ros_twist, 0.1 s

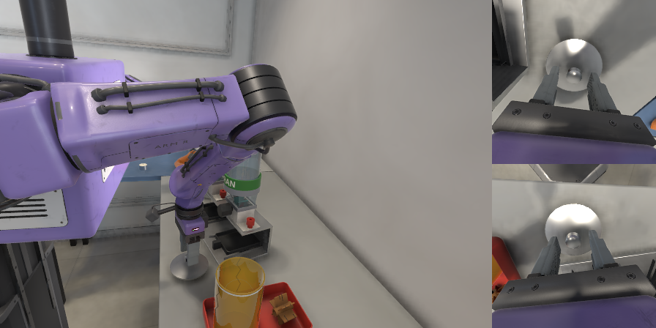R 272 57 51, 0 0 -100, -28 96 0, 48. L 373 481 51, 0 0 -100, -28 96 0, 48. Base. Camera 253 -525 538, 24 90 -36, 97 -22 8

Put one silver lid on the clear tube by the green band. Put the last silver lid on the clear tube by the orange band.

right_twist: {linear: {x: 0.003, y: 0.002, z: -0.021}, angular: {x: 0.00, y: 0.00, z: 0.00}}
right_gripper: {position: 0.048}
left_twist: {linear: {x: 0.006, y: 0.004, z: -0.028}, angular: {x: 0.00, y: 0.00, z: 0.00}}
left_gripper: {position: 0.048}
cmd_vel: {linear: {x: 0.000, y: 0.000}, angular: {z: 0.00}}
